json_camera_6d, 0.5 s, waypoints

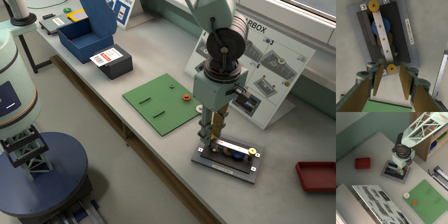R 133 66 877, 0 69 73, -74 48 -46, 37. Camera 757, 0 -69 -72
{"arm": {"position": [0.133, 0.066, 0.877], "rotation": [0.667, 0.540, -0.513, -0.745, 0.483, -0.460], "gripper": 0.037}}

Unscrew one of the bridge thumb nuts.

{"arm": {"position": [0.133, 0.066, 0.877], "rotation": [0.668, 0.539, -0.513, -0.744, 0.484, -0.460], "gripper": 0.000}}
